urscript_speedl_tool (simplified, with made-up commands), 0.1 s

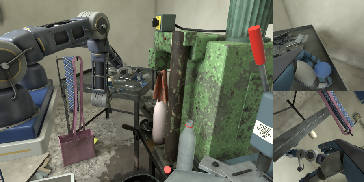R -112 355 984, 68 3 73, -73 0 68, 81, tips 13 -11 103, 18 89 104, 4 90 105, -10 90 102. L 58 431 1283, 63 76 -14, -22 1 -97, 27, tips 13 -11 104, 13 -66 105, 5 -37 62, -9 -34 55. Camera 1066, 0 35 94, 100 -1 0

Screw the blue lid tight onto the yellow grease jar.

right: speedl(in_tool([0.000, 0.000, 0.000, 0.00, 0.00, 0.00]), a=5)
right: rq_move(0)
right: set_thumb([0.000, 0.000, 0.000])
right: set_index([0.000, 0.000, 0.000])
right: set_middle([0.000, 0.000, 0.000])
right: set_ring([0.000, 0.000, 0.000])
left: speedl(in_tool([0.000, 0.000, 0.000, 0.00, 0.00, 0.00]), a=5)
left: rq_move(221)
left: set_thumb([0.005, -0.095, -0.015])
left: set_index([0.010, 0.093, -0.020])
left: set_middle([0.000, 0.001, -0.016])
left: set_ring([0.000, -0.001, -0.015])
